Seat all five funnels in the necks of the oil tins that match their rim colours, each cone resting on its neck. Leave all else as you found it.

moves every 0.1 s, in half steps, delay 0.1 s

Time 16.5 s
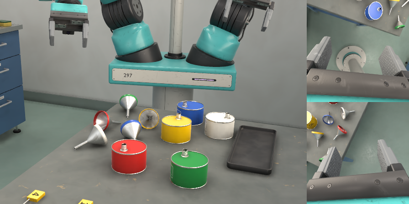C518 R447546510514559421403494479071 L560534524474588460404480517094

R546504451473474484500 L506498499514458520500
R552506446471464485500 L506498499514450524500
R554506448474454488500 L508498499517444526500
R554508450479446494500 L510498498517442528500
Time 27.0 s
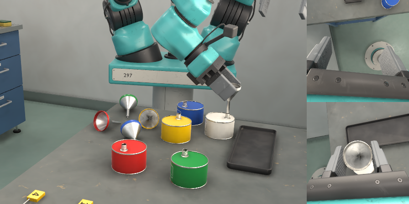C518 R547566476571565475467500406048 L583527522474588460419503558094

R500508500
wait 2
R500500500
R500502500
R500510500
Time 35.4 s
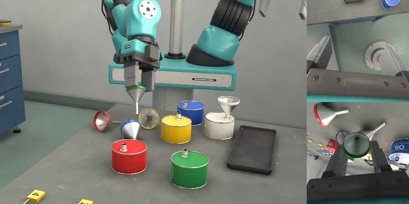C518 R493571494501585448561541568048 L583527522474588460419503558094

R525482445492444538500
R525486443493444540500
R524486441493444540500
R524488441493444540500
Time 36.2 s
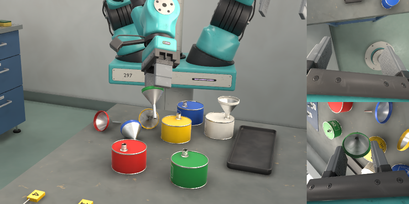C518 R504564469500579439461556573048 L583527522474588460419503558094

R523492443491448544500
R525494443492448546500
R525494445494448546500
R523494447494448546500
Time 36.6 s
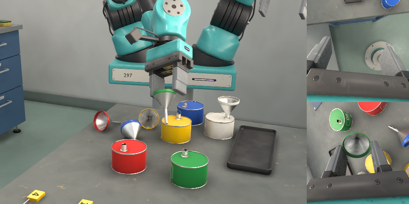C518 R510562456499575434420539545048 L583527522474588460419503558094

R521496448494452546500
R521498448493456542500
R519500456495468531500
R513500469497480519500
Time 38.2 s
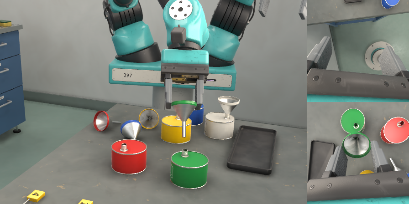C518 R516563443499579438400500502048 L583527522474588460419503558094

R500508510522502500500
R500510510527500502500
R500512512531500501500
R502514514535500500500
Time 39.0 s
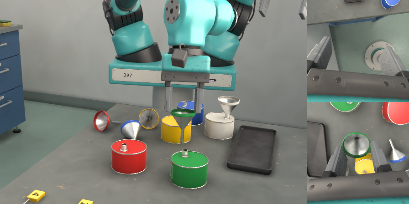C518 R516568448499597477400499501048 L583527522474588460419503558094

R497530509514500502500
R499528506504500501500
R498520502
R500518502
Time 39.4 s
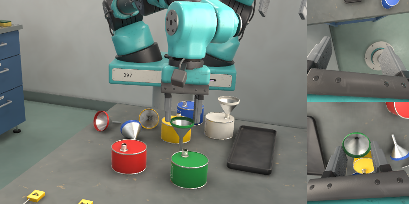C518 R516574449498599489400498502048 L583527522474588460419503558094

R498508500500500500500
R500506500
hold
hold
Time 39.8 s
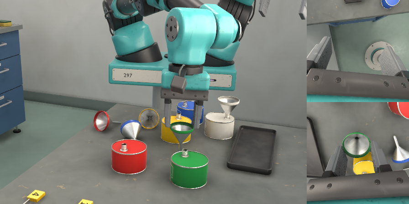C518 R516577450498599490400498502048 L583527522474588460419503558094

R500504498496500501509
R499506496492500499500
R499510494484500499500
R499512492478500500500
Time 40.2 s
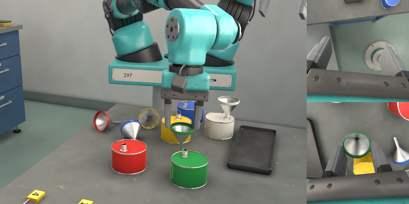C518 R516577449498599486400498502049 L583527522474588460419503558094

R498512490472500501500
R498512490469500499500
R498512490469498499500
R498512490469498499500
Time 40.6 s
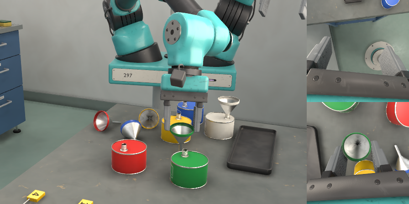C518 R516578447498594467400498502049 L583527522474588460419503558094

R501510492473500498500
R501508492480500499500
R499506492482500499500
R499504494484500499500
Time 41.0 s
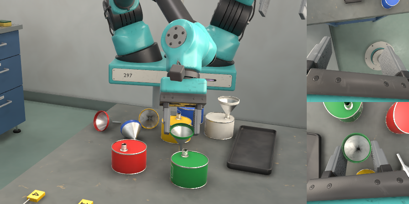C518 R516580445498586449400499502049 L583527522474588460419503558094

R499504494486500498500
R501504494486500500500
R501504496488500500500
R501502496492498499500
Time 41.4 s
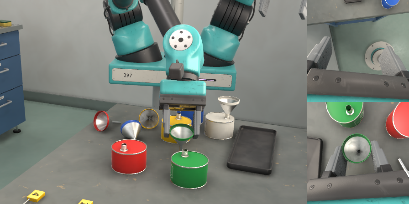C518 R516580444498580440400500502049 L583527522474588460419503558094

R500502498496498499500
hold
hold
hold
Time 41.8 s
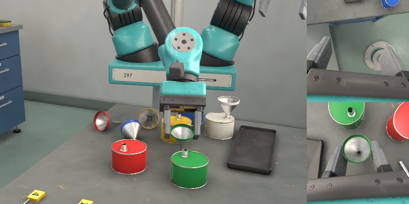C518 R516580444499577436400500501049 L583527522474588460419503558094

R500492500500500500490
R500480500498500500500
R500454500490500500500
R500434502482500501500
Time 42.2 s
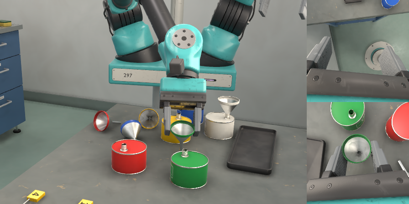C518 R516577444499576435400500501048 L583527522474588460419503558094

R501430508476500502500
R505442515474500500500
R503460516478500500500
R502476512484500501500
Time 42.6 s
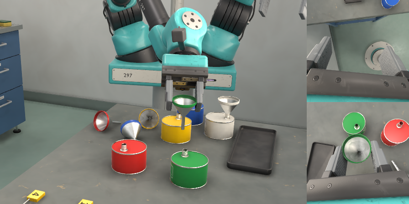C518 R517563446498564423400499502048 L583527522474588460419503558094

R501490504
R500496502
hold
R500500500
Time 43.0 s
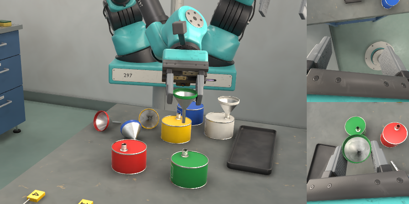C518 R517561448498560420400499502048 L583527522474588460419503558094

R499502496
R500502478
R499502458498500498500
R498504441
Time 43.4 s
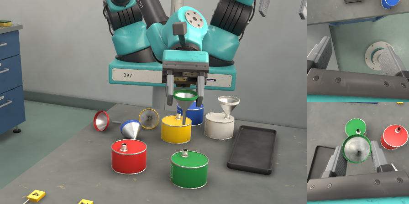C518 R517562444498560420400499502048 L583527522474588460419503558094

R498504431496500501500
R499508435
R499510445496500501500
R500510464
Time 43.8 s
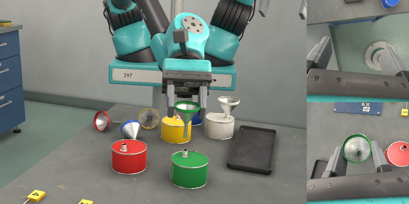C518 R516563430498558419400499502048 L583527522474588460419503558094

R501512480
R501512492
R499512496
R500512500
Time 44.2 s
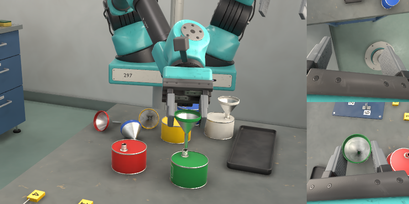C518 R516565426498557418400499502048 L583527522474588460419503558094

R500512500
R500510500
hold
hold
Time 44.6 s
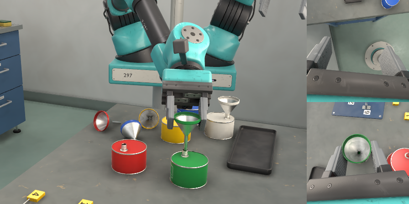C518 R516566426498557418400499502048 L583527522474588460419503558094

R500502500
R500494500
R500492500
hold
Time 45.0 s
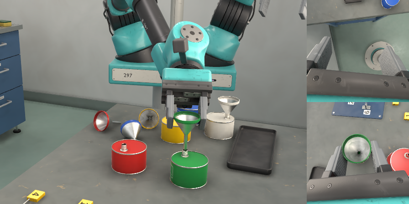C518 R516566426498557418400499502048 L583527522474588460419503558094

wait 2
R502500500
R502502500
R502504498
R500506498
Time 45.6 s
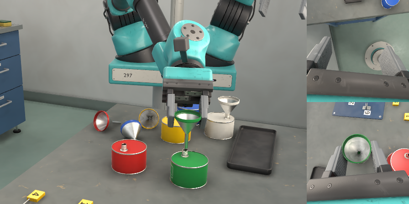C518 R517565426498557418400499502048 L583527522474588460419503558094

R500510500
R500510500
hold
R500510500
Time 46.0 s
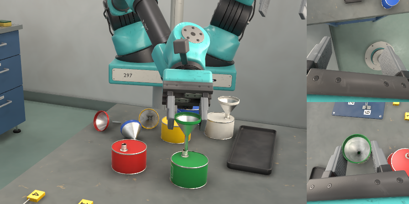C518 R517566426498557418400499502048 L583527522474588460419503558094

hold
hold
R500494502
R499478508
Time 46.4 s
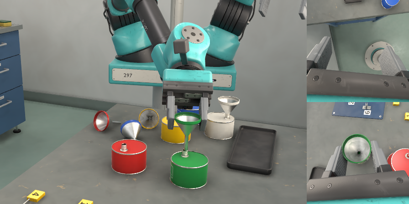C518 R517566426498557418400499502048 L583527522474588460419503558094

R500470535498498500500
R501478565
R499490579498500498500
R502496581
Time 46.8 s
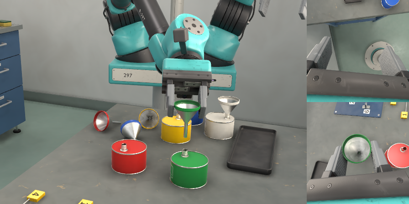C518 R516562434498556417400499501048 L583527522474588460419503559094

R501500567
R502500546
R500500524
hold
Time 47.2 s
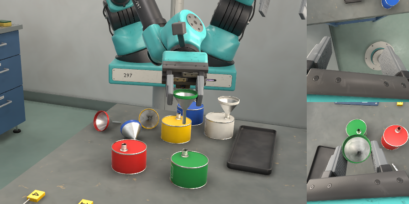C518 R517561448498556417400499501048 L583527522474588460419503558094

hold
hold
R498500476
R498502452
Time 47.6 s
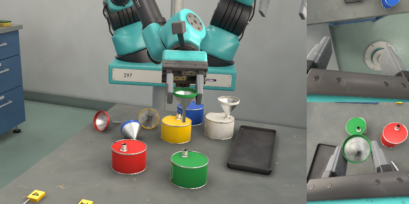C518 R517561448499556417400499501048 L583527522474588460419503558094

R499508433
R499508423
R500512427
R500512443
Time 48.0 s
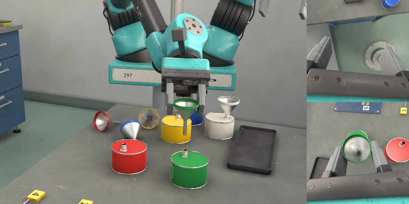C518 R516563433499556417400500501048 L583527522474588460419503558094

R500514464
R499512482
R501506494
hold
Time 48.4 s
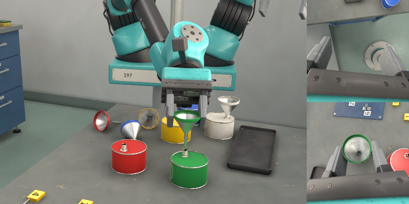C518 R516565426499556417400500501048 L583527522474588460419503558094

hold
hold
R500504500
R498506498
R498510498
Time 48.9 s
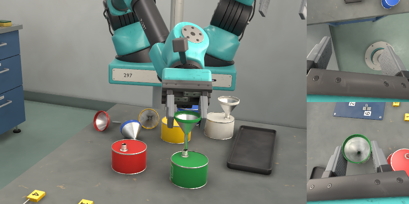C518 R516566426499556417400500501048 L583527522474588460419503558094

R500514500
hold
R500504500
hold
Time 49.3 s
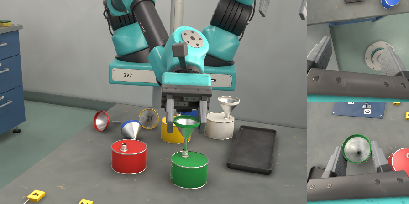C518 R516568426499556417400500501048 L583527522474588460419503558094

hold
R500510500
R500520500
R500524500
R498522500
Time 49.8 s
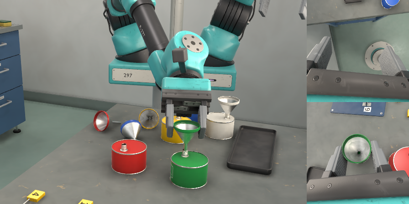C518 R516571426499556417400499501048 L583527522474588460419503558094

R500520500
R500514500
hold
hold
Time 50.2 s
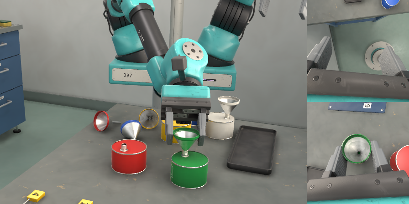C518 R516574426499556417400500501048 L583527522474588460419503558094

R500504500500500502523
hold
hold
hold
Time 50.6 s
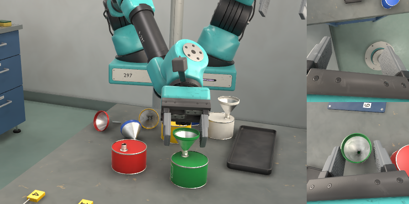C518 R516575426498556417400499501061 L583527522474588460419503558094

R500498500
hold
hold
hold
R496482511502500498500
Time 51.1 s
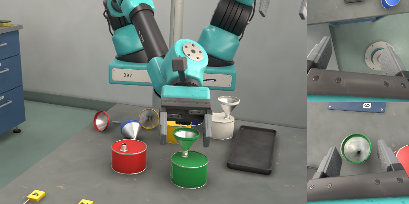C518 R516575426498556417400499501071 L583527522474588460419503558094

R490464522505502495500
R475462531516504487500
R466476538527504481500
R462484537529506479500
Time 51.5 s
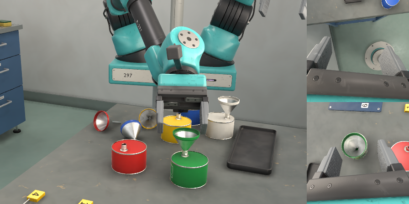C518 R514569430500560420400504503071 L583527522474588460419503558094

R471494529526506483500
R474500527524506486500
R476500526522506486500
R474500527522508488500
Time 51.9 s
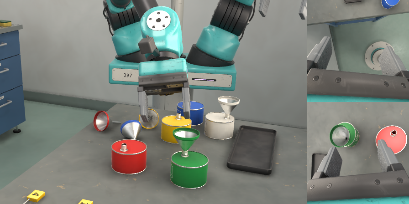C518 R506567437507574433402517509071 L583527522474588460419503558094

R472502527524508488500
R473502529526508485500
R462502537532510484500
R449504547542514483500
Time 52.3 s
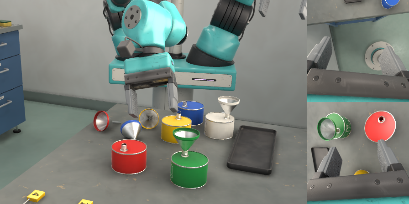C518 R500567443512583446405525518071 L583527522474588460419503558094

R440506553549516479500
R433506560555520478500
R426506567562522481500
R427508569564524485500
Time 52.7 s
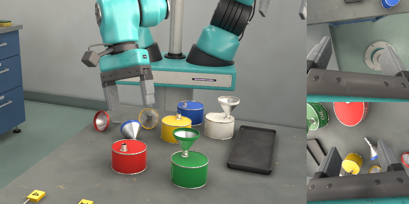C518 R488568454520595474412529538071 L583527522474588460419503558094

R430512567563524489500
R432516564564524493500
R443522558558520496500
R465528547540512499500
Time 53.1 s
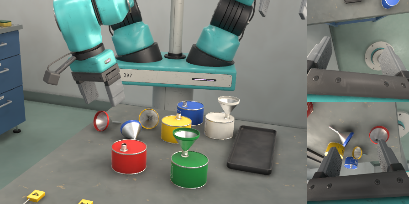C518 R472570468529595515424513564071 L583527522474588460419503558094

R483528531522506500500
R493516515
hold
hold
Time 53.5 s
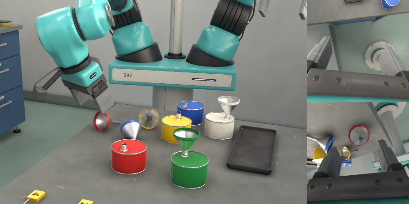C518 R467575476531590531428501570071 L583527522474588460419503558094

hold
R503512506
R508526511
R513540516
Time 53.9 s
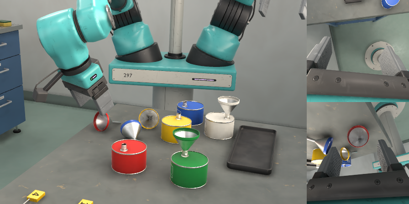C518 R468577476531590531428500569071 L583527522474588460419503558094

R515548518500502500500
R515546516
R513536514
R508524509
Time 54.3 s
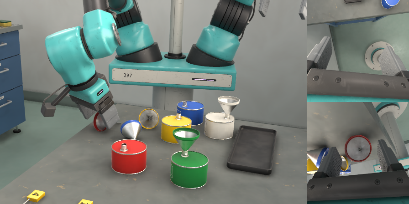C518 R471587480531590531429500570071 L583527522474588460419503558094

R505514505
hold
hold
hold
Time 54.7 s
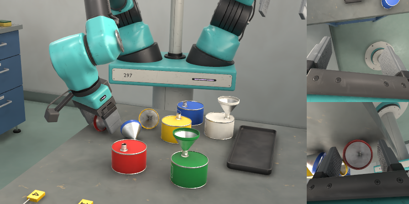C518 R472589481531590531429500570071 L583527522474588460419503558094

R500500500500500500472
hold
R500502500
hold
hold
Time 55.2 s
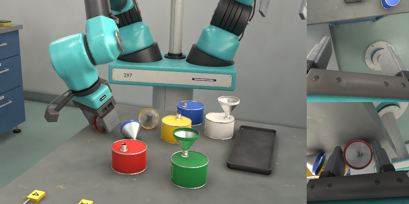C518 R472589481531590531429500570049 L583527522474588460419503558094

hold
hold
R500500500500500500490
hold
hold
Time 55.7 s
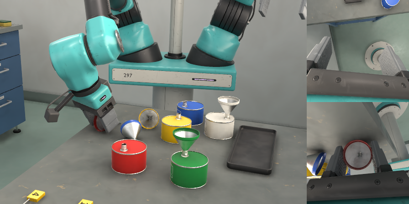C518 R472589481531590531429500570048 L583527522474588460419503558094

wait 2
R500490498
R501476496
R508448486494498501500
R514428473484494503500
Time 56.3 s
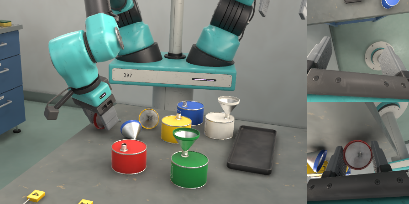C518 R472587480531590531429500570048 L583527522474588460419503558094

R520430460463486508500
R523444447445478511500
R526456441436474517500
R528462436435474521500
